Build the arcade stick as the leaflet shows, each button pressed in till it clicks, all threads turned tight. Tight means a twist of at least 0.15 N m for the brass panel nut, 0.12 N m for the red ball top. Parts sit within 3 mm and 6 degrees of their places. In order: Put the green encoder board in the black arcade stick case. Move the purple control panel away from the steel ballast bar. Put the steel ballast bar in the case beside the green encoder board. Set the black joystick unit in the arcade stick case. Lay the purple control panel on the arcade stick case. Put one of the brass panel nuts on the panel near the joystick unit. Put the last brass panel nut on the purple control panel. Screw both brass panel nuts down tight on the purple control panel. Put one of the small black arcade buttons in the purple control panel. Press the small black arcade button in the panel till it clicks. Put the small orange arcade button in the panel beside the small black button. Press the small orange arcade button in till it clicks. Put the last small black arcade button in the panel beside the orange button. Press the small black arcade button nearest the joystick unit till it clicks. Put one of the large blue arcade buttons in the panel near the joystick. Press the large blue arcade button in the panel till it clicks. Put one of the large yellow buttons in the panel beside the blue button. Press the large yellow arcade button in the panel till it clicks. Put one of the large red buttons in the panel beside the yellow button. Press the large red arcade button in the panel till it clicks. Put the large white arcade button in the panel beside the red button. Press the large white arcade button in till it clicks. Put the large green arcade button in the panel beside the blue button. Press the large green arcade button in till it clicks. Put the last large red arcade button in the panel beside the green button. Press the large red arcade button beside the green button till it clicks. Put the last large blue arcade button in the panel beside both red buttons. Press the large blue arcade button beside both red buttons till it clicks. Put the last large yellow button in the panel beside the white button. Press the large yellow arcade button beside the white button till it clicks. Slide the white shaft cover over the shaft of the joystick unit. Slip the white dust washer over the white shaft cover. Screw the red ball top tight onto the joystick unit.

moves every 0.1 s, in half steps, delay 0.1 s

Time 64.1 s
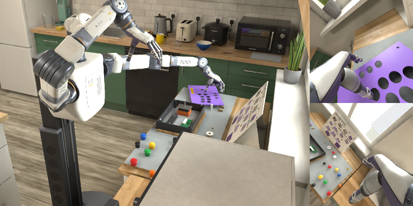C527 R491596529500600500600500495096t515488623i521606624m504606625r487607622l472604602e423586470 L604709709500600500400500500096t515510624i524400626m507396626r490460566l479461560e501652689

L500524500500502500500
L500532500
L500528500
L500518500
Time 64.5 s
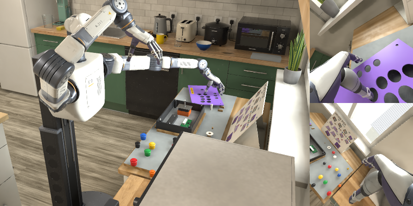C527 R491596529500600500600500495096t515488623i521606624m504606625r487607622l472604602e423586470 L604714709500600500400500501096t515510624i524400626m507396626r490460566l479461560e502654687

hold
hold
L500500500
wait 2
Lt500487501i500508500m500511500
L500502500i500508500
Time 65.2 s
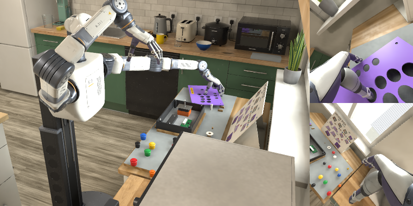C527 R491596529500600500600500495096t515488623i521606624m504606625r487607622l472604602e423586470 L604715709500600500400500501096t515510624i524400626m507396625r490460566l479461560e503655686

Li500507499m500511500
Lt500504500i500494499
Lt501480501i499507501m500509499r500500499l500500499
Lt503455495i499520501m499520497r500500497l501500497
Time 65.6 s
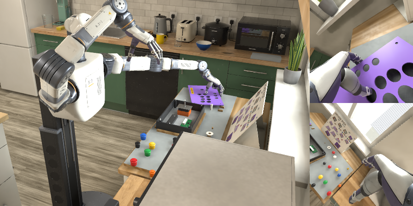C527 R491596529500600500600500495096t515488623i521606624m504606625r487607622l472604602e423586470 L604715709500600500400500501081t515502625i524405626m507406626r490460566l479461560e503655686

Lt505437484i498531499m499528494
Lt504440485m499530494r500500497l501499497
Lt504441484i498530499m499532494r500500497l501499497
L502496500
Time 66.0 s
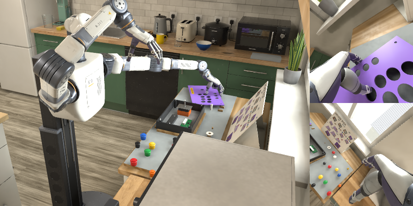C527 R491596529500600500600500495096t515488623i521606624m504606625r487607622l472604602e423586470 L604715709500600500400500501076t516497625i523406626m506406625r490460563l479461557e503655686

L500478500r500500497l500500498
L500452500
L498420500t503442484r500499497l500500498e483456531
L496396492e483452531
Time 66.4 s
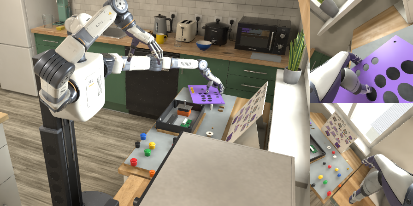C527 R491597529500600500600500495096t515488623i521606624m504606625r487607622l472604602e423586470 L604714709500600500400500501076t516497625i523406626m505406625r490460560l479460554e502654688

L485396472500502500500e469454545
L472410449500506500500t502442484r500499498l500499499e456466555
L458444427500510502500e446476558
L449472412500512502500e448484552
